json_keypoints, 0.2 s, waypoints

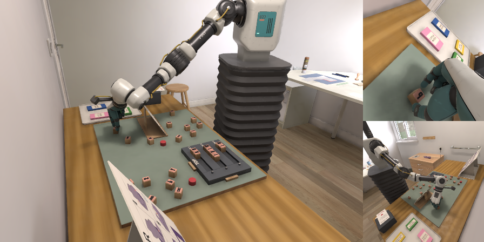R 250 -703 49, 0 1 -100, -89 -45 0, 19, tips 15 23 124, 15 71 126, 6 44 74, -10 40 66, -22 39 60. Base. Camera 1208 -505 534, -89 9 -44, 9 100 2
{"arm": {"points": [250.8, -703.7, 168.7, 268.0, -694.2, 48.7, 232.8, -711.9, 48.7], "thumb": [14.8, 22.8, 124.3], "index": [15.2, 70.8, 125.5], "middle": [6.2, 43.7, 74.1], "ring": [-10.2, 39.9, 66.3], "little": [-21.6, 38.6, 59.6]}, "base": [0.0, 0.0, 0.000]}

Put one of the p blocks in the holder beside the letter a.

{"arm": {"points": [250.9, -703.8, 160.1, 265.4, -696.2, 40.1, 235.6, -711.2, 40.1], "thumb": [14.7, 27.0, 124.3], "index": [15.2, 66.6, 125.5], "middle": [6.2, 43.5, 74.1], "ring": [-10.3, 39.8, 66.3], "little": [-20.9, 38.6, 59.1]}}
